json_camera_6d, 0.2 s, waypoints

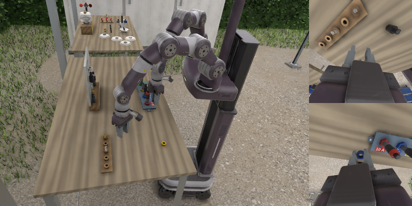R 2 -11 1221, -7 81 58, -55 -52 65, 21. L -156 145 1018, -7 81 59, 57 -45 69, 32. Base. Camera 815, 8 -80 -59
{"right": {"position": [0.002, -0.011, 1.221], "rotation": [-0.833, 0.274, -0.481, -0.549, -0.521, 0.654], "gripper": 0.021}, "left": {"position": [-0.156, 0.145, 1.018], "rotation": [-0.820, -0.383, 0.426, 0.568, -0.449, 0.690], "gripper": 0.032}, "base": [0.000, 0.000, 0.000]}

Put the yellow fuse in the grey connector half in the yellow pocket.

{"right": {"position": [-0.014, -0.062, 1.244], "rotation": [-0.834, 0.280, -0.475, -0.547, -0.528, 0.649], "gripper": 0.000}, "left": {"position": [-0.202, 0.133, 1.029], "rotation": [-0.819, -0.390, 0.421, 0.568, -0.446, 0.692], "gripper": 0.032}, "base": [0.000, 0.000, 0.000]}
